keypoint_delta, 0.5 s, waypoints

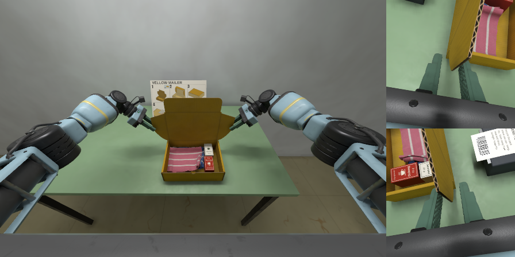R 204 446 516, -67 74 1, 1 0 100, 26. L -210 451 515, 67 75 0, 0 0 -100, 26. Base. Head 0 42. Camera 1440, 0 67 74, 100 0 0

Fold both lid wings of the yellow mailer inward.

R500500500500500509500500491 L500500500500500509500500491 B500500500
